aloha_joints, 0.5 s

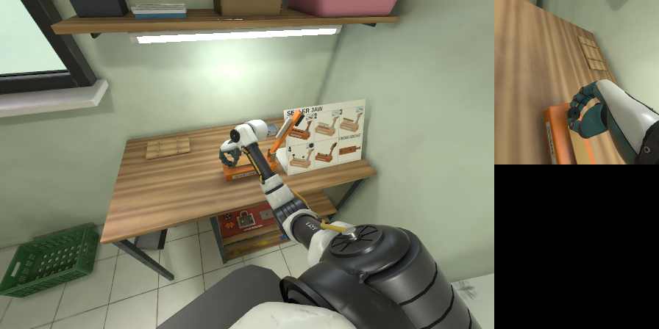R joints 29 20 92 38 -86 -27, 559 -297 883, -1 0 -100, 86 52 -1, 19, tips 14 30 124, 24 64 124, 6 64 125, -10 40 60, -21 39 54. Torso joints 348. Base. Head -34 45. Camera 76 -50 1449, 56 -39 -73, -56 -83 2
[0.511, 0.349, 1.597, 0.662, -1.505, -0.463, 0.20, 0.014, 0.030, 0.124, 0.024, 0.064, 0.124, 0.006, 0.064, 0.125, -0.010, 0.040, 0.060, -0.021, 0.039, 0.054, 0.348, 0.000, 0.000, 0.000, -0.595, 0.787]

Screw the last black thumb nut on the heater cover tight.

[0.475, 0.031, 1.596, -0.307, -1.476, 0.513, 0.04, 0.017, 0.050, 0.117, 0.022, 0.055, 0.122, 0.006, 0.053, 0.121, -0.011, 0.042, 0.056, -0.021, 0.040, 0.052, 0.349, 0.000, 0.000, 0.000, -0.592, 0.788]
